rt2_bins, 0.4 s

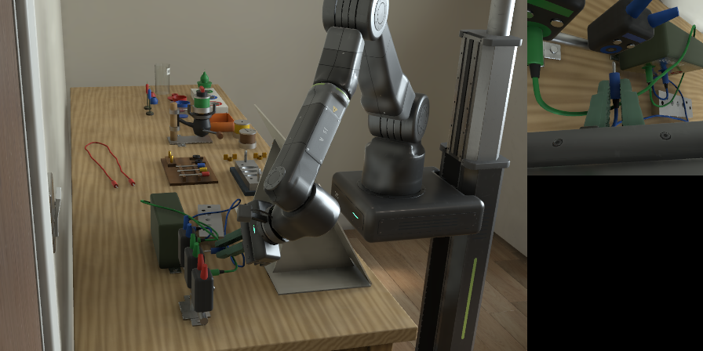R 537 286 84, 57 -58 -58, -1 -71 71, 10. Base. Camera 787 1459 692, -25 -90 -36, -97 25 4

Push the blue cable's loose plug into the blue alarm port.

0 136 127 126 128 128 128 254 128 128 128
